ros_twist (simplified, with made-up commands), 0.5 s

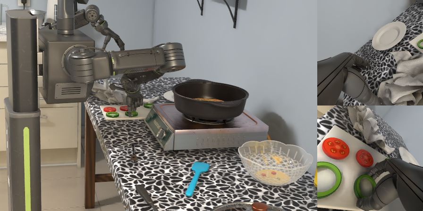R 359 120 22, 0 0 -100, 51 86 0, 50, tips 13 9 105, 20 71 106, 6 71 105, -8 34 55, -18 32 50. L 364 437 225, 0 0 -100, -100 0 0, 81, tips 13 10 103, 18 -89 104, 3 -90 105, -11 -90 102, -24 -88 86. Base. Camera -325 -1831 682, 37 88 -29, 93 -37 5

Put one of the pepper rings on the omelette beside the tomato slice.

right_twist: {linear: {x: -0.001, y: 0.000, z: 0.024}, angular: {x: 0.00, y: 0.00, z: 0.00}}
right_gripper: {position: 0.034}
right_thumb: {thumb_x: 0.001, thumb_y: 0.002, thumb_z: -0.002}
right_index: {index_x: -0.001, index_y: 0.009, index_z: -0.001}
right_middle: {middle_x: -0.001, middle_y: 0.008, middle_z: -0.001}
right_ring: {ring_x: 0.000, ring_y: 0.000, ring_z: -0.004}
right_little: {little_x: 0.000, little_y: 0.000, little_z: -0.005}
left_twist: {linear: {x: 0.000, y: 0.000, z: 0.000}, angular: {x: 0.00, y: 0.00, z: 0.00}}
left_gripper: {position: 0.081}
left_thumb: {thumb_x: 0.000, thumb_y: 0.000, thumb_z: 0.000}
left_index: {index_x: 0.000, index_y: 0.000, index_z: 0.000}
left_middle: {middle_x: 0.000, middle_y: 0.000, middle_z: 0.000}
left_ring: {ring_x: 0.000, ring_y: 0.000, ring_z: 0.000}
left_little: {little_x: 0.000, little_y: 0.000, little_z: 0.000}
cmd_vel: {linear: {x: 0.000, y: 0.000}, angular: {z: 0.000}}
